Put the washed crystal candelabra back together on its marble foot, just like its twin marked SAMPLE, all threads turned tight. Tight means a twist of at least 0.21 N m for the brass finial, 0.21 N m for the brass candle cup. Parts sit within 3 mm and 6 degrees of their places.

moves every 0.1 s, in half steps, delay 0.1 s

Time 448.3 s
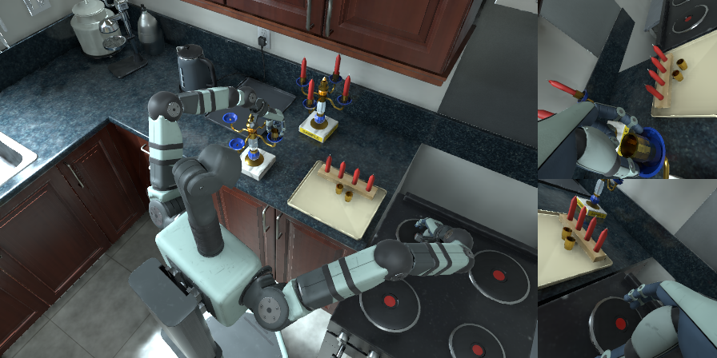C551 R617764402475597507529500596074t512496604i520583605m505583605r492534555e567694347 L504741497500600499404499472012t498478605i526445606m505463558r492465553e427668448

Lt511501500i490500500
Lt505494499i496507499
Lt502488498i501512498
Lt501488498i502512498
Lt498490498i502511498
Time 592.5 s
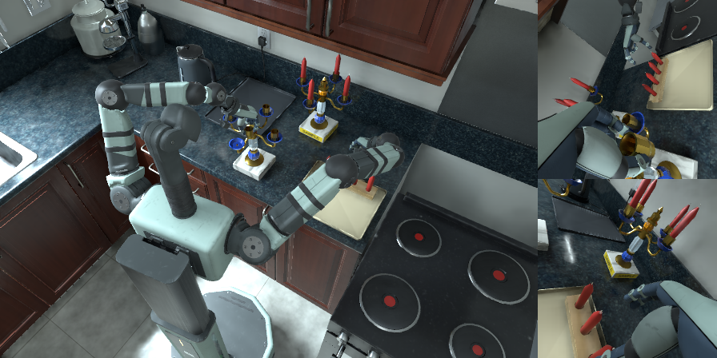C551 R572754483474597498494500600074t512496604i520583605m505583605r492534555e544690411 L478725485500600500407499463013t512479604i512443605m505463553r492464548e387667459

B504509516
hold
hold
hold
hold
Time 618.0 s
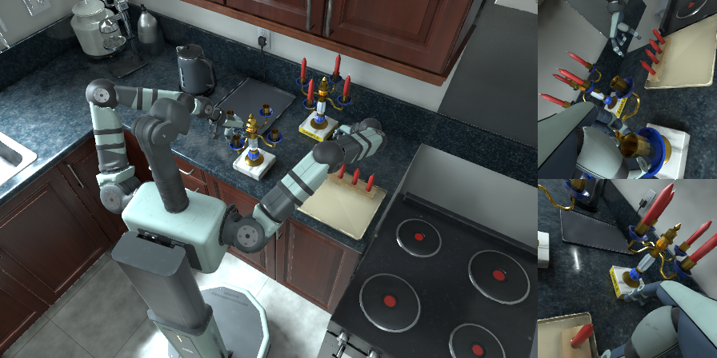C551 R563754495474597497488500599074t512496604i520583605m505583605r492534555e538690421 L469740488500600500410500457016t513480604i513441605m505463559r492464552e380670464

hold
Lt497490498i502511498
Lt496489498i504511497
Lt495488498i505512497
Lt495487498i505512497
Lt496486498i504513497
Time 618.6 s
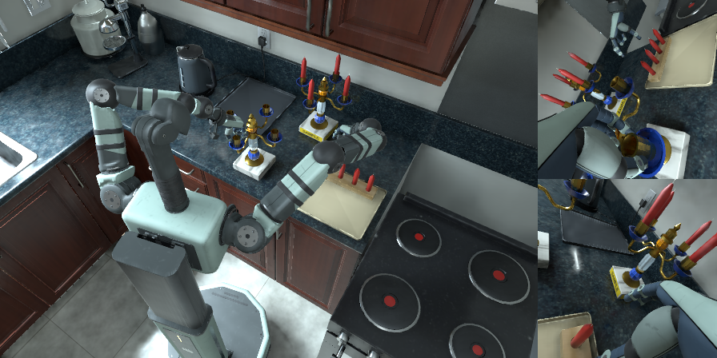C551 R563754495474597497488500599074t512496604i520583605m505583605r492534555e538690421 L469740488500600500410500457013t509479604i516444605m505463559r492464552e380670464

Lt498485498
Li501513497
Lt496496500i503503500
Lt495499500i504500500
Lt495501500i504498500
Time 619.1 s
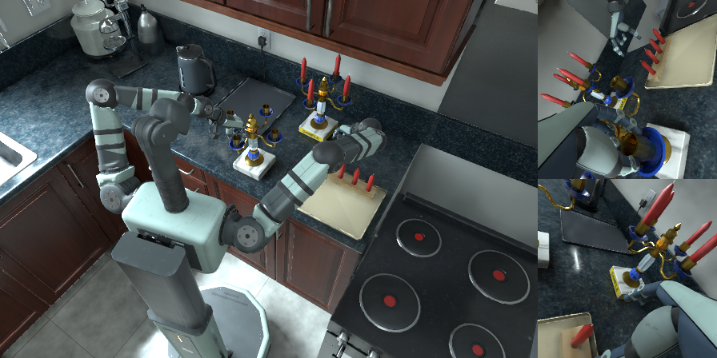C551 R563754495474597497488500599074t512496604i520583605m505583605r492534555e538690421 L469740488500600500410500457006t499474604i526448605m505463559r492464552e380670464

Lt499503500i501497500
Lt506506500i495493500
Lt513508500i488492500
Lt516507500i485494500
Lt512503499i489499499
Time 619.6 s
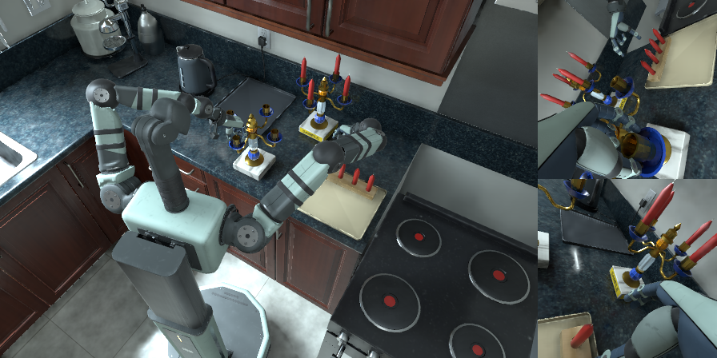C551 R563754495474597497488500599074t512496604i520583605m505583605r492534555e538690421 L469740488500600500410500457014t502479605i523441606m505463559r492464552e380670464

Lt506496499i495505499
Lt502489498i500511498
Lt501487498i502513498
Lt498490498
Lt497490498
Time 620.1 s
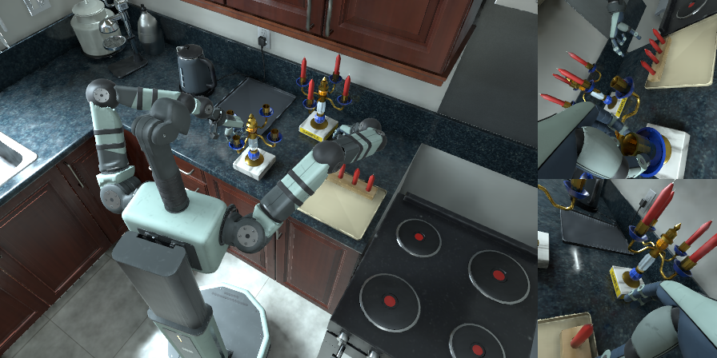C551 R563754495474597497488500599074t512496604i520583605m505583605r492534555e538690421 L469740488500600500410500457013t513479604i512442605m505463559r492464552e380670464

Lt496489498i503511498
Lt496488498i504512497
Lt496487498i505512497
Lt496486498i504513497
Lt497486498i503513497
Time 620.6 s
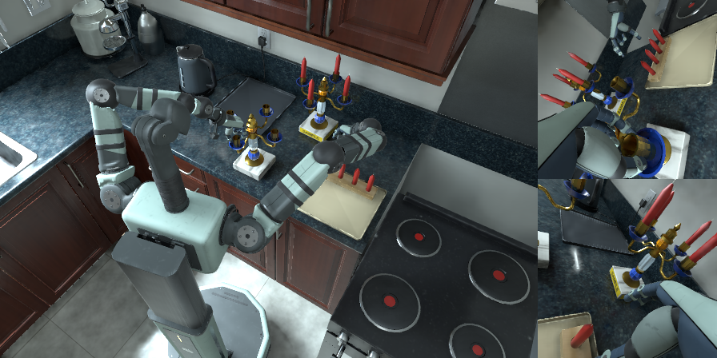C551 R563754495474597497488500599074t512496604i520583605m505583605r492534555e538690421 L469740488500600500410500457012t507478605i517443606m505463559r492464552e380670464

Lt499486498i501513497
Lt501486498i500513497
Lt496498500i503502500
Lt495501500i505498500
Lt497502500
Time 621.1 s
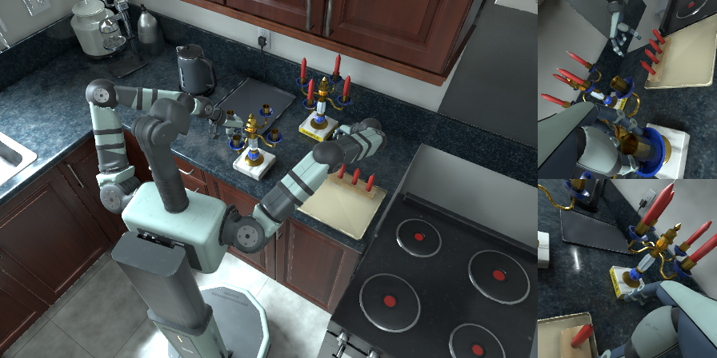C551 R563754495474597497488500599074t512496604i520583605m505583605r492534555e538690421 L469740488500600500410500457005t498474604i526449606m505463559r492464552e380670464

L497500499t502505500i498494500
Lt510508500i490492500
Lt516508500i485493500
Lt514504499i487497499
Lt509498499i493503499
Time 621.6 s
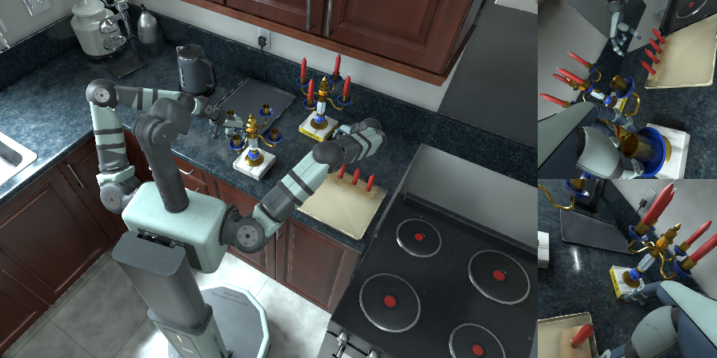C551 R563754495474597497488500599074t512496604i520583605m505583605r492534555e538690421 L469740488500600500410500457017t505481605i519440606m505463559r492464552e380670464

Lt503492499i498509499
Lt501488498i501512498
Lt498489498i502512498
hold
Lt497489498i503511498
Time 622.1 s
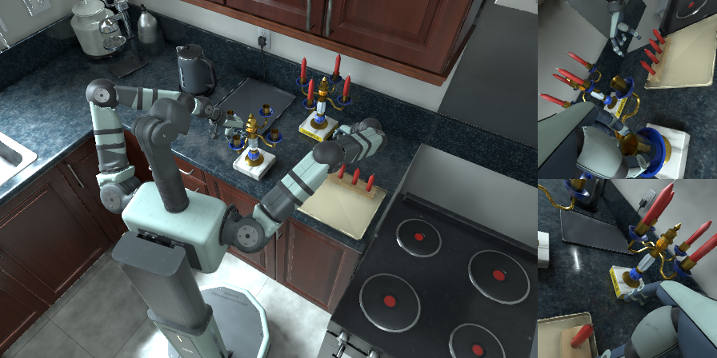C551 R563754495474597497488500599074t512496604i520583605m505583605r492534555e538690421 L469740488500600500410500457014t513479604i513443605m505463559r492464552e380670464

Lt496488498i504511497
Lt495487498i504512497
Lt495486498i504513497
Lt496485498i503513497
Lt498485498i502513497
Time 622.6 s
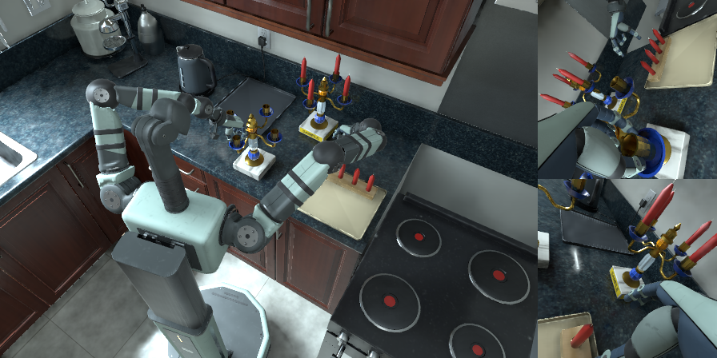C551 R563754495474597497488500599074t512496604i520583605m505583605r492534555e538690421 L469740488500600500410500457010t504477605i521445606m505463559r492464552e380670464

Lt500485498i500513497
Lt496497500i503503500
Lt495500500i504500500
Lt496501499i505498499
Lt500503499i501496499
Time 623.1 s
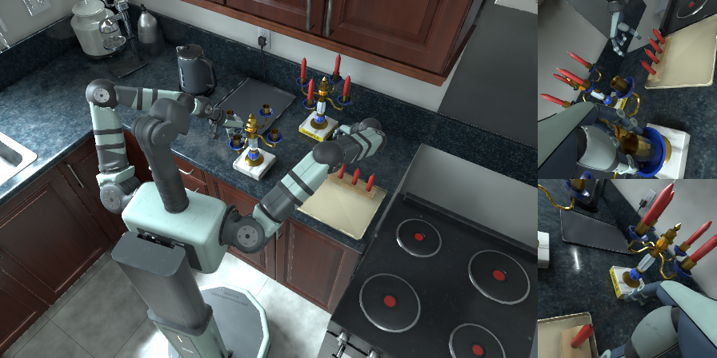C551 R563754495474597497488500599074t512496604i520583605m505583605r492534555e538690421 L469740488500600500410500457007t496474605i527447606m505463559r492464552e380670464

Lt507507500i494493500
Lt514509500i487492500
Lt515507500i485495500
Lt511501500i490500500
Lt505494499i496507499
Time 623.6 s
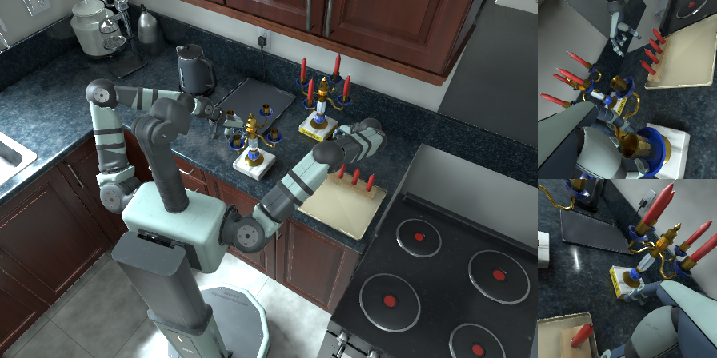C551 R563754495474597497488500599074t512496604i520583605m505583605r492534555e538690421 L469740488500600500410500457019t510483604i514438605m505463559r492464552e380670464

Lt502488498i500512498
Lt501488498i502512498
Lt498489498i502511498
Lt497489498
Lt496489497i503511497
Lt496488498i505512497
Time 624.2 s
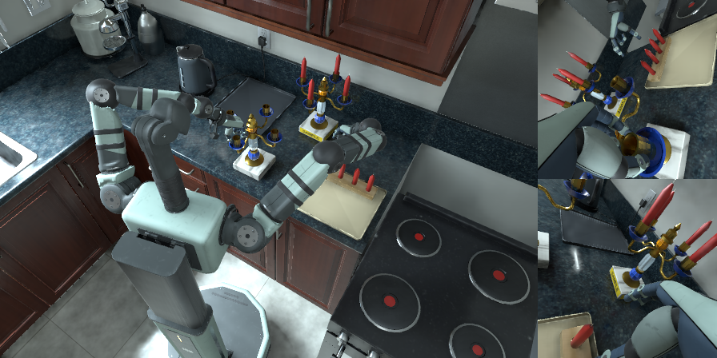C551 R563754495474597497488500599074t512496604i520583605m505583605r492534555e538690421 L469740488500600500410500457013t512479604i513443605m505463559r492464552e380670464

Lt495487498i505512497
Lt496486498i504513497
Lt498485498i503513497
Lt500485498i501513497
Li499512497
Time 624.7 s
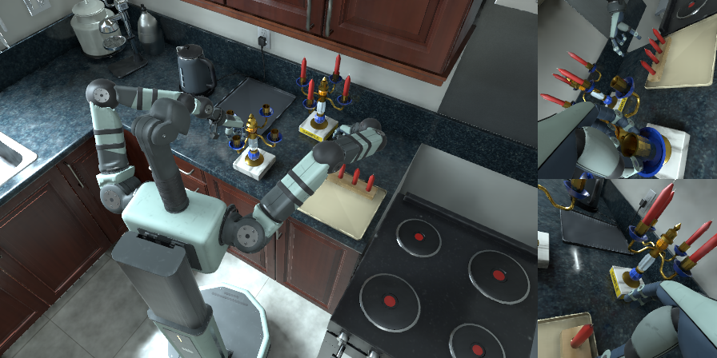C551 R563754495474597497488500599074t512496604i520583605m505583605r492534555e538690421 L469740488500600500410500457009t502476604i523446605m505463559r492464552e380670464

Lt496498500i503501500
Lt495501500i504498500
Lt497503500i502497500
Lt504506500i497494500
Lt511508500i489492500
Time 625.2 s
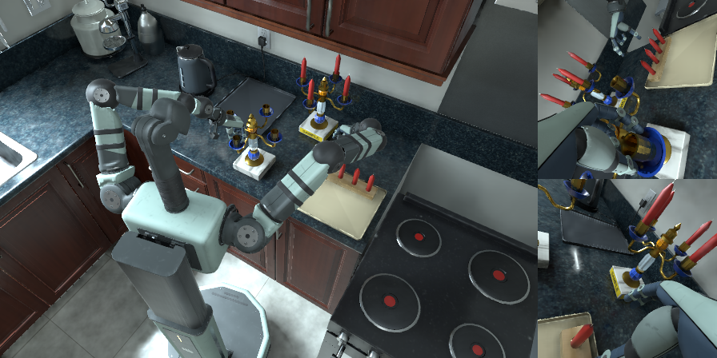C551 R563754495474597497488500599074t512496604i520583605m505583605r492534555e538690421 L469740488500600500410500457008t495475604i528447605m505463559r492464552e380670464

Lt516507500i485493500
Lt513503500i488497500
Lt508497499i494504499
Lt503491498i499510498
Lt501488498i501513498
